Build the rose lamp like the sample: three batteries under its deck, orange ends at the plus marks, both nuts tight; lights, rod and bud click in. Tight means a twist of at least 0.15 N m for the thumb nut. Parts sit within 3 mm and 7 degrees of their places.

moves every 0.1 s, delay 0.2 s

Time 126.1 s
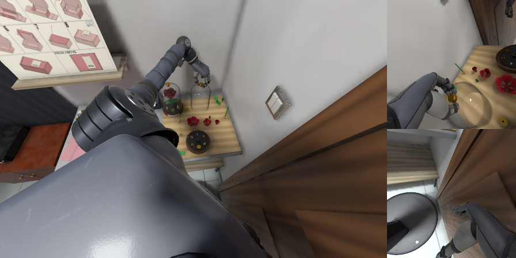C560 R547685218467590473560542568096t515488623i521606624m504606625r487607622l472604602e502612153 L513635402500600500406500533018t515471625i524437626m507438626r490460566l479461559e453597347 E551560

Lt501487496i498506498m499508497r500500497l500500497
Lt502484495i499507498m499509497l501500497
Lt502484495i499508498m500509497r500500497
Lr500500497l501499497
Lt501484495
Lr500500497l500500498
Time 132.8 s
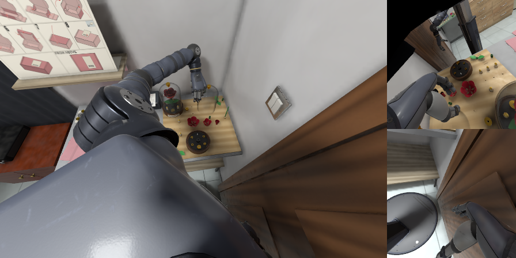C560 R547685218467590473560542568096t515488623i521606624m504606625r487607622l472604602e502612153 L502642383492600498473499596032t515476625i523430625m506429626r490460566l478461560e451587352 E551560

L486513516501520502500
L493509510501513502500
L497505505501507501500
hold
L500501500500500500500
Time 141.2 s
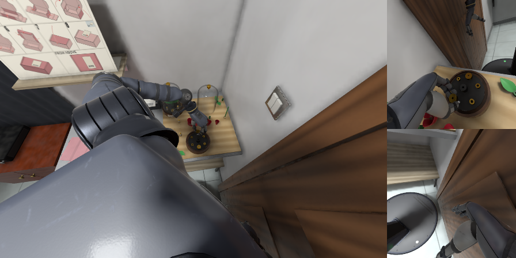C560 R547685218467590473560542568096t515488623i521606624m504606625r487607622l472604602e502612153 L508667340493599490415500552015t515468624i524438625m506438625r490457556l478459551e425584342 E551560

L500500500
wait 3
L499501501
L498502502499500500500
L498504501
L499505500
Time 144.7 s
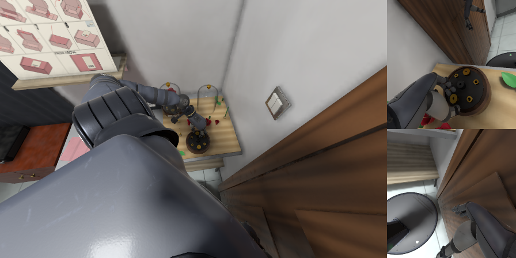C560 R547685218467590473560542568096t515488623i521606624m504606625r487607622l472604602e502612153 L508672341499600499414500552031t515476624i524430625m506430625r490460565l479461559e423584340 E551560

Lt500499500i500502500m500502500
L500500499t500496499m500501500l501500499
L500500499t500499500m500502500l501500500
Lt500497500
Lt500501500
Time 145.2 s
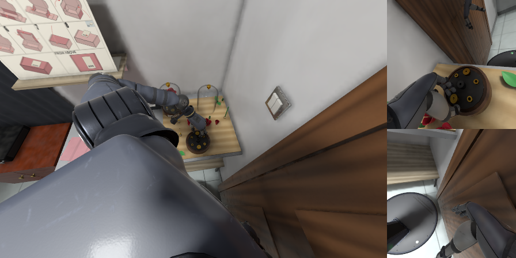C560 R547685218467590473560542568096t515488623i521606624m504606625r487607622l472604602e502612152 L508671340500600499414500552029t515475624i524431625m506431625r490460566l478461560e423583340 E551560

Lt500497500i500502500m500501500
L500500500500498500500t500501500i500499500m500500501
L500500500500487500500i500499500
L499500500501475500500i500499500
L499500499501470500500e489490496
L501500498500470500500e485506483
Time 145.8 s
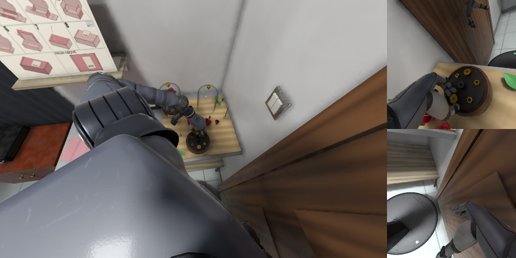C560 R547685218467590473560542568096t515488623i521606624m504606625r487607622l472604602e502612152 L508672340500600499410500544027t515474624i524432625m506432626r490460566l479461560e422582340 E551560

L502499498499469500500e481524468
L501500500500468500500
L500500501501466500500
L499500501501460501500e492545439
L499500501501454501500e504548434
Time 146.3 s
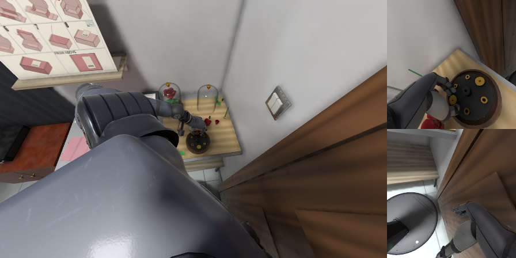C560 R547684218467590473560542568096t515488623i521606624m504606625r487607622l472604602e502612153 L508671340500600499401500489028t515474624i524432625m506432626r490460566l479461560e414588328 E551560

L501500501501451500500
L501501500501453500500e533553424
L501501499501470501500
L501501499500489501500
L501501501
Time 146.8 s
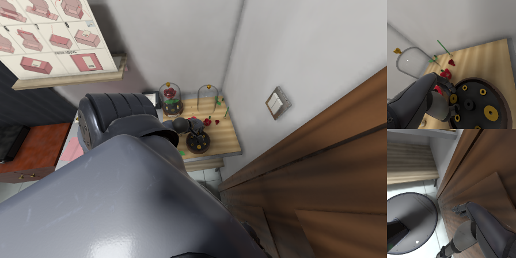C560 R547685218467590473560542568096t515488623i521606624m504606625r487607622l472604602e502612153 L508672341501600499441500419028t515474624i524432625m506432626r490460566l479461560e418615291 E551560

Lt500497500i500504500m500505499
Lt500496500i500505500m500506499
Li500505500
Lt500496500i500505500m500504500
Li500505500m500504500
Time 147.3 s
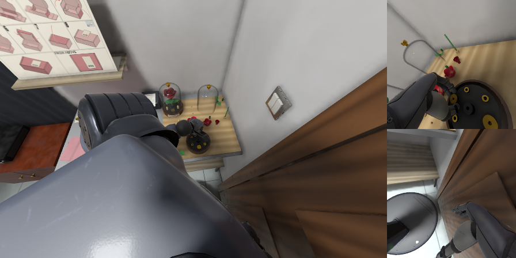C560 R547684218467590473560542568096t515488623i521606624m504606625r487607622l472604602e502612152 L508672340500600499449499414022t515472624i524435625m506435625r490460566l479461560e421617287 E551560

Lt500501500i500505500m500504500
Lt500497499i499501499m500500499
Lt500492498i499502499m500501499r500499498l500500498
L500500499t501487497i499504498m500503498r500500497
Lt501489497l501500497
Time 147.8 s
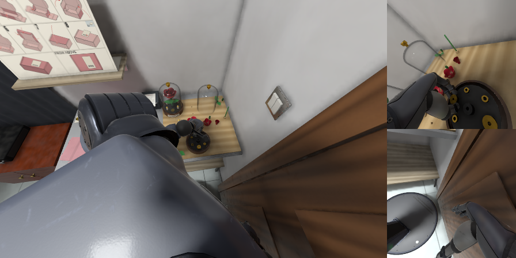C560 R547684218467590473560542568096t515488623i521606624m504606625r487607622l472604602e502612152 L508672340500600499449499414017t515471624i524439626m506439625r490460566l479461560e421617287 E551560

L500500500500504500500i499506498m500505498r500500497
L501500500500522500500t501490497r500500497l501499497
L501501500500541500500r500500497e470458561
L500501500499548500500r500500497l500500498e477454565
L500501500499546499500t501493498i499503499m500503499r500499497l500500498e489458559
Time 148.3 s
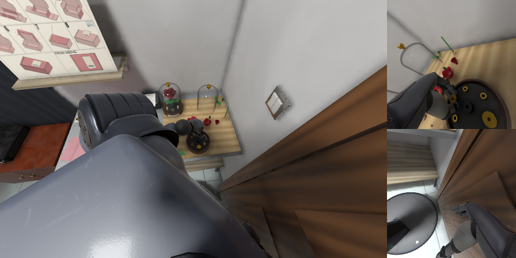C560 R547684218467590473560542568096t515488623i521606624m504606625r487607622l472604602e502612153 L508672341499600500437499422015t515469624i524439625m506439625r490460562l479461556e418614293 E551560

L501501499499542499500t500492498i499504499l500500498e500455563
L501500499499537499500t500491498m500504499r500499498l500499498
L500501500499533500500t501489497r500499498l500499498
L499501501499531500500t501489497m500503499e519474537
L499501501500532500500r499499499l500499499
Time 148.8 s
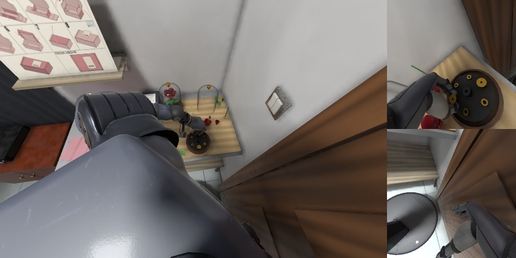C560 R547685218467590473560542568096t515488623i521606624m504606625r487607622l472604602e502612153 L508672340500600500400500493015t515470624i523440625m506440624r490459558l479460553e414589328 E551560

L500501500500534500500i499506498r499499499
L500500500499536500500m500504499
L500501500499542500500r500499499
L501501499499550500500
L501501499499554500500t498492498m500505498
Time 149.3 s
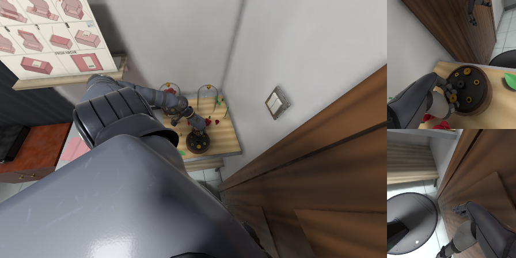C560 R547685218467590473560542568096t515488623i521606624m504606625r487607622l472604602e502612153 L508672341499600501415499552015t517468624i524438625m506439625r490458556l478458551e423585339 E551560

L500501499499556501500
L500500499499556501500
L500500500500556501500e542511511
L501500500500555501500
L500500500500555501500
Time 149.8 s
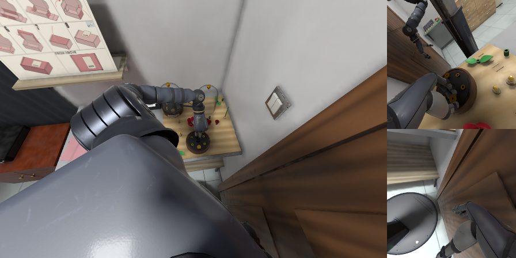C560 R547685218467590473560542568096t515488623i521606624m504606625r487607622l472604602e502612153 L508672340500600500496500600015t515469624i524439625m506439625r490457556l478458551e441597343 E551560

L500500500500555500500
L501500500500555500500e527491512
L501500500500555500500e528478519
L501500500500553501500e527472520
L500500500499535501500e518480513
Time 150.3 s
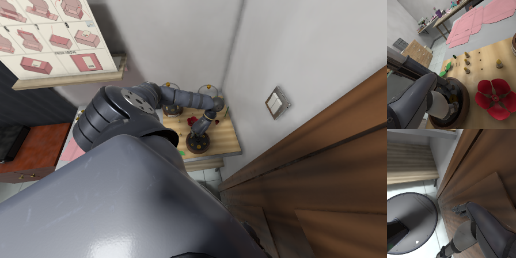C560 R547685218467590473560542568096t515488623i521606624m504606625r487607622l472604602e502612153 L508672340500600500585500553015t515469624i524439625m506439625r490457556l478458551e459597348 E551560

L500500500499514500500
hold
Lt500492498i499504499
Lt500493498i499503499m500504499
L500499500t500497500i500501500m500501500
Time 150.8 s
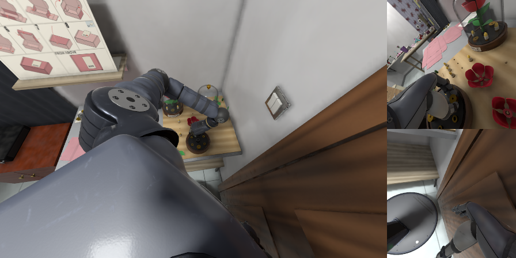C560 R547685218467590473560542568096t515488623i521606624m504606625r487607622l472604602e502612153 L508672341500600500600500503015t515469624i524440625m506439625r490457556l478458551e466589354 E551560

L500498500t500501500i500499500m500499500
Lt500502500i500498500m500498500
L500499500500498500500t500503500i500497500m500497500
L500500499500482500500t500504500i500496500m500496500
L499500499500461500500t500503500
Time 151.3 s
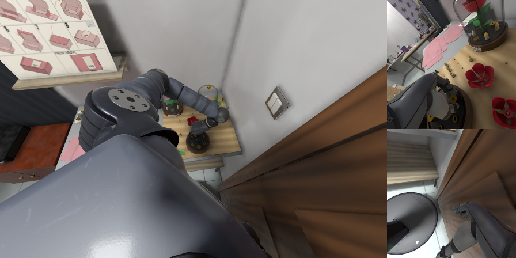C560 R547685218467590473560542568096t515488623i521606624m504606625r487607622l472604602e502612153 L508672340500600499600500503018t515471624i524438625m506437625r490457556l478458551e466589353 E551560

L499500500500449500500i500497500m500497500r500500503l501502502
L499500500500446500500i500498500m500498500r500501504l501503503
L499500500500446500500i500498500r500502507l500502505
L500500500500447500500e472492499
L500500500500447500500r500500504l500500503
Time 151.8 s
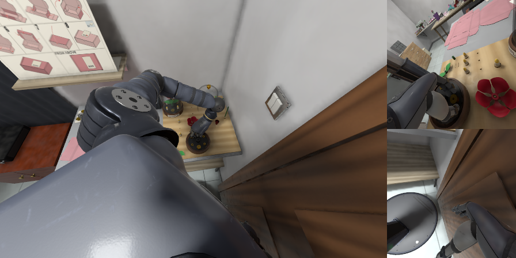C560 R547685218467590473560542568096t515488623i521606624m504606625r487607622l472604602e502612153 L508672340500600500574500567026t515474624i524433625m506433625r490458558l479460553e459590353 E551560

L500500499500447500500r500500502
L500501499500447499500m500498500r500500502l501500502
L499501500501446499500
L499500500501446500500r500500502l501500502
L500499499500448500500r500501501e471474495
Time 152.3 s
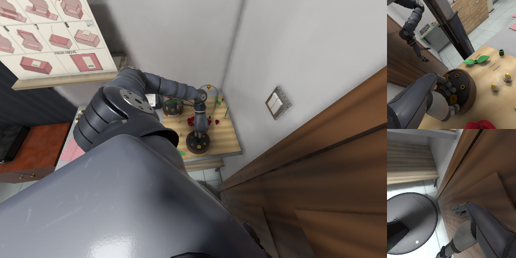C560 R547684218467590473560542568096t515488623i521606624m504606625r487607622l472604602e502612153 L508672340499600500483500599027t515474624i524432625m506432625r490459564l478461557e442584351 E551560

L500499499500456499500l500500501
L500500499501467499500
L500501499501473500500
L500500499500474500500
L500500499500477500500
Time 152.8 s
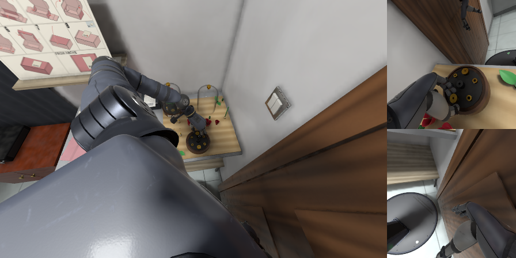C560 R547685218467590473560542568096t515488623i521606624m504606625r487607622l472604602e502612153 L508672341499600500414499551028t515474624i524432625m506431625r490460566l479461559e428573348 E551560

L500500499500481499500
L500500499500482499500e492503494
L500500499500483500500
L500500499500483500500
L501500501500483500500
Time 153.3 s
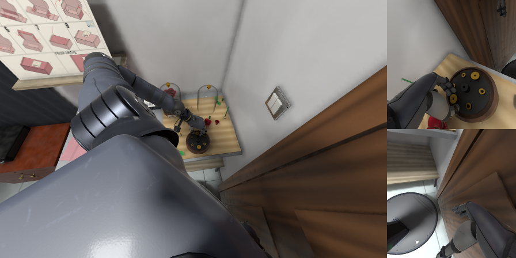C560 R547685218467590473560542568096t515488623i521606624m504606625r487607622l472604602e502612153 L508672340500600500401500512028t515474624i524432625m506431625r490460566l479461559e425571347 E551560

L501500500500479500500e486519481
L501500500501471500500
L500500500501465501500
L500500501501459500500
L500501501501452500500
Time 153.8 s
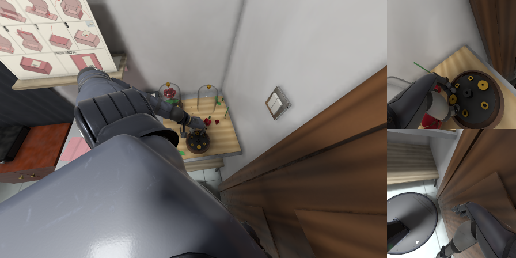C560 R547685218467590473560542568096t515488623i521606624m504606625r487607622l472604602e502612152 L508672340500600499404500473028t515474624i524432625m506431625r490460566l479461559e417579337 E551560

L499501500501459500500
L500500499500479500500
hold
hold
Lt500495500i500505500m500504500
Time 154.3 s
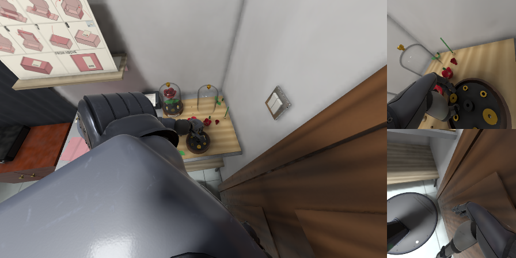C560 R547685218467590473560542568096t515488623i521606624m504606625r487607622l472604602e502612153 L507672341500600500441500419028t515474624i524432625m506431625r490460566l479461560e414602315 E551560

hold
Li500505500m500504500
Lt500496500i500505500m500504500
Lt501496500i500505500m500504500
Lt501501500i499500500m500504500
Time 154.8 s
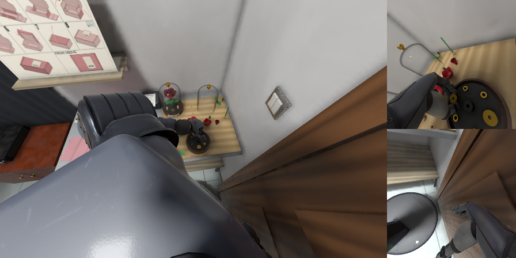C560 R547685218467590473560542568096t515488623i521606624m504606625r487607622l472604602e502612153 L508672340500600500442500419020t514470624i524436625m506435625r490460566l479461560e415602315 E551560

Lm500504500
Lt501495499i499504499m500500499
Lt501490498i500507499m500501499r500499498l500500499
Lt501491498i500506499m500502499r500500497l501500497
L500501500500512501500t501491498i499506498m500504499
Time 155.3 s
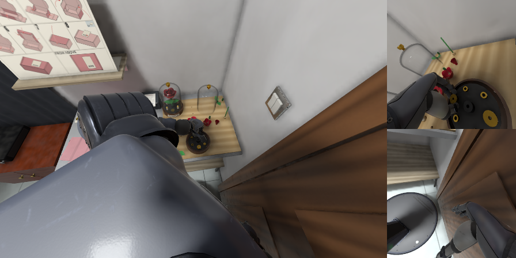C560 R547685218467590473560542568096t515488623i521606624m504606625r487607622l472604602e502612153 L508672340500600500441500419018t515471625i523437626m506439625r490460566l479461560e415602315 E551560

L501502500500534500500r500500497l501499497e497459543
L501502500500545500500t501491498r500500497l501500497
L500501500499541500500l500500498
L500501499499535500500t501489497i499505499r500500497l500500498
L500501499499531500500t501487496i499506498m500504498l500500498
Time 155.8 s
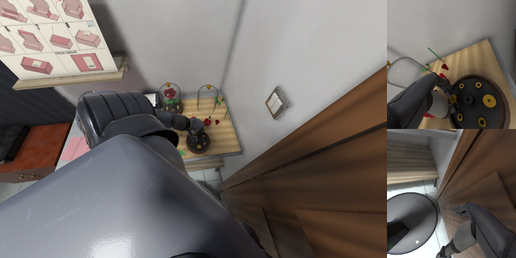C560 R547685218467590473560542568096t515488623i521606624m504606625r487607622l472604602e503612153 L508672340499600500414500449015t515469625i524440625m506439625r490460562l479461556e415588329 E551560

L500501500499525500500r500499497l500499498
L500501500499519499500l500499498
L500501499499517499500
L500501499500516500500m500503499r500499499l500499499
L500501500500516501500
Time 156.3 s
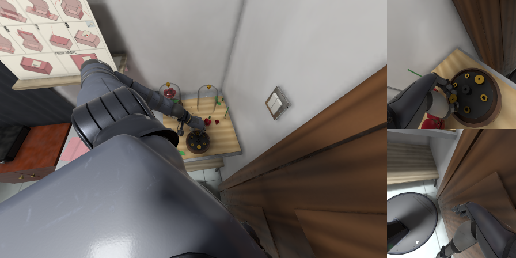C560 R547685218467590473560542568096t515488623i521606624m504606625r487607622l472604602e502612153 L508672340500600500400500500014t515469624i524440625m506439624r490459558l479460552e423573345 E551560

L500501500500517501500
L500501500500519500500i498507498m500504499r499499499l500499499e509499506
L500501499499523500500
L500501499499526500500t499489497i498508498r499499499
L500500499499528499500
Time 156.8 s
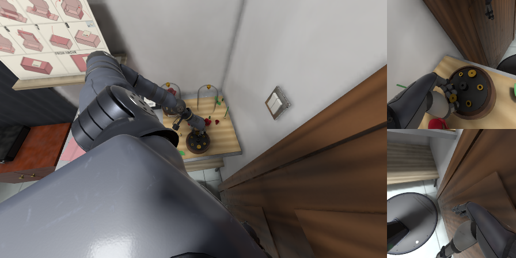C560 R547685218467590473560542568096t515488623i521606624m504606625r487607622l472604602e502612153 L508672341499600500405499531014t516468624i524439626m506439625r490458557l478459551e428570349 E551560

L500501499500533500500
L500501499500544500500
L500501500500552500500e531520508
L500501500499555501500
L500501500500555501500
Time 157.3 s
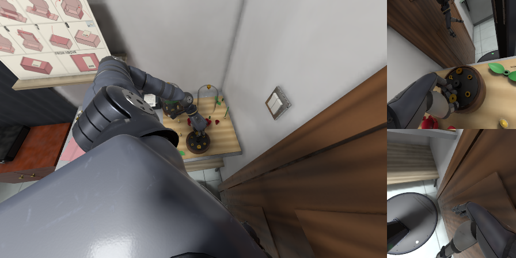C560 R547685218467590473560542568096t515488623i521606624m504606625r487607622l472604602e502612153 L508672341500600500440500580014t515468624i524439626m506439625r489458556l478458551e435576351 E551560

L500501499500555500500
L500501499500555500500
L500501499500556501500e537508504
L500501499501556501500
L500501500501555501500
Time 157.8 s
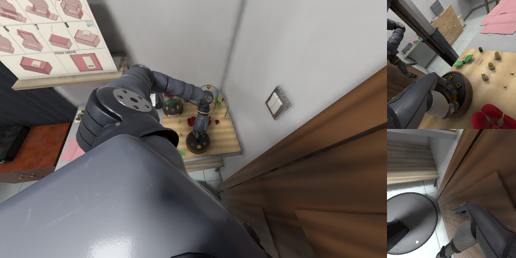C560 R547684218467590473560542568096t515488623i521606624m504606625r487607622l472604602e502612153 L508672340501600499537501593014t515468624i524440626m506439625r489458556l478458551e453585354 E551560

L500500500501555500500
L500500499500555500500
L500500500500545500500
L500500500500523500500
hold
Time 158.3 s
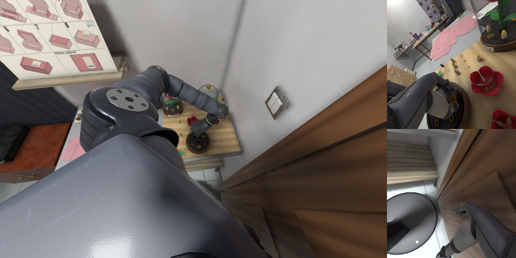C560 R547685218467590473560542568096t515488623i521606624m504606625r487607622l472604602e502612153 L508672340500600499599500515014t515469624i524440626m506439625r489458556l478458551e467587355 E551560

hold
Lt499490497i499506498m500503499
L499498500t500496499i500502499m500501499
Lt500501500i500499500m500499500
L499499500500496500500t500502500i500498500m500498500
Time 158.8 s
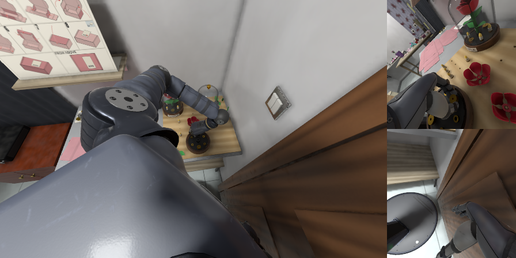C560 R547685218467590473560542568096t515488623i521606624m504606625r487607622l472604602e502612153 L508672340500600499600500495015t515469624i524440626m506439625r489458556l478458551e468587355 E551560

L500499500500478500500t500503500i500497500m500497500e498498501
L500500499500458500500t500503500i500496500m500496500
L500500500500448500500t500504500i500493500m500495500r500502503l500501501
L499500500500446500500t500502500i500495500r500502506l501502505
L499500500500446500500r500501505l501502504
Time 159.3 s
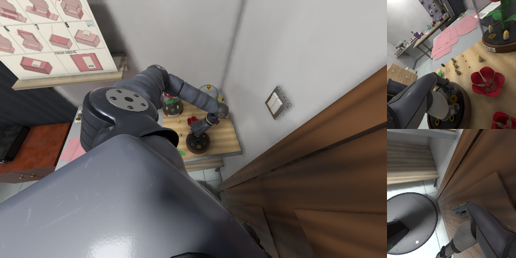C560 R547685218467590473560542568096t515488623i521606624m504606625r487607622l472604602e502612153 L508672340500600500593500537023t515473625i524436626m506435625r489458556l478458551e466586355 E551560

L499500500500447500500r500500503l501501506
L500500500500447500500r500500502e469490498
L500500500500446500500r500500502l500501504
L501500499500446499500r500500502l500500502
L500501499501447499500m500498501r500500502
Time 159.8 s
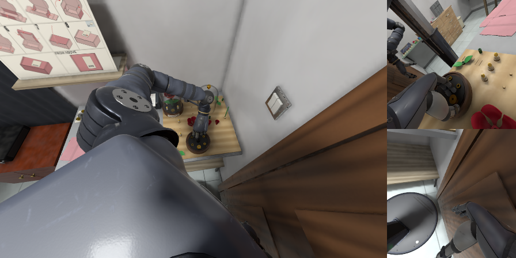C560 R547685218467590473560542568096t515488623i521606624m504606625r487607622l472604602e502612153 L508672341499600500518500598028t515475625i524431626m506433624r490459562l479460558e452585354 E551560

L500500499501447499500r500500502l501500501
L499499499500448500500r500500502
L499500499500454500500
L500500500501461499500
L500500499501466499500
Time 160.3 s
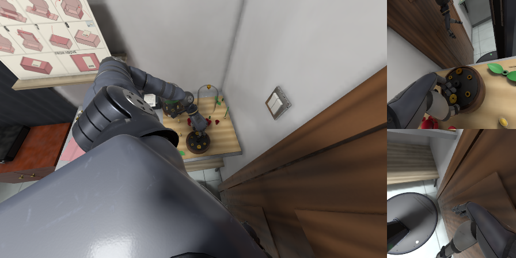C560 R547685218467590473560542568096t515488623i521606624m504606625r487607622l472604602e502612153 L508672341499600499427499568029t515475625i524432626m506431625r490460565l479461560e433576350 E551560

L500500499500473500500
L500500499500480500500
L501500500500484500500
L500500499500485500500
L500500499500485500500
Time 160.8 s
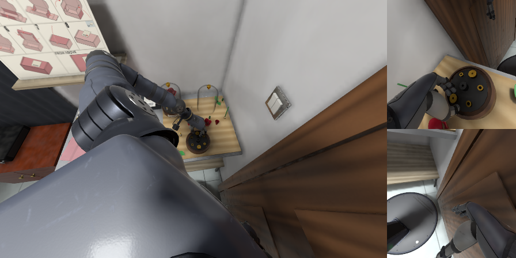C560 R547685218467590473560542568096t515488623i521606624m504606625r487607622l472604602e502612153 L507672340499600500403499523029t515475625i524432626m506431626r490460566l479461560e427569349 E551560

L500500499500484500500
L501500500500483500500
L501500500500478500500e485516484
L501500501501474500500
L500500501501472500500
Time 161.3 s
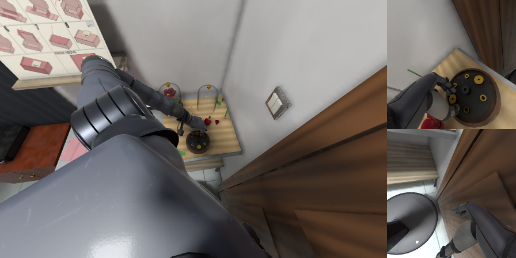C560 R547685218467590473560542568096t515488623i521606624m504606625r487607622l472604602e502612153 L508672340499600499400499493029t515475625i524432626m506431626r490460566l479461560e423572345 E551560

L501499501501467500500
L500501500501457500500
L499501500501458500500
L499500500500475500500
hold
